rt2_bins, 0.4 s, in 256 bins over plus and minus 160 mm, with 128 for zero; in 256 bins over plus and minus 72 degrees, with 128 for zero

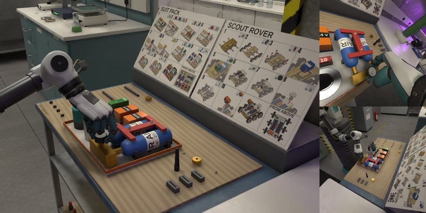R 500 -376 67, 0 1 -100, 49 -87 -1, 28, tips 16 25 124, 24 68 125, 7 68 125, -10 43 56, -22 42 51. Base. Camera 54 -1090 535, 62 66 -42, 73 -69 0

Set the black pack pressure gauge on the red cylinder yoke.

0 128 127 128 128 128 51 219 128 128 128 128 128 128 128 128 128 128 128 128 128 128 128 128 128 128
